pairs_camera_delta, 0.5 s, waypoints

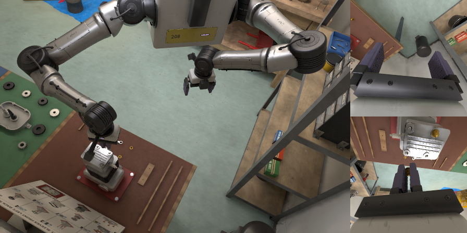R -244 93 932, -11 53 84, -99 -16 -2, 9. L 95 -115 1094, -12 53 84, 97 -12 21, 94. Base. Camera 1164, 12 -53 -84

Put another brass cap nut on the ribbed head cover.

R: position x=-1 y=+32 z=+37 rotation rx=+1.0 ry=-6.0 rz=-8.6 grip=-9 | L: position x=+0 y=+0 z=+0 | base forward=+0 left=+0 turn_left=+0.0
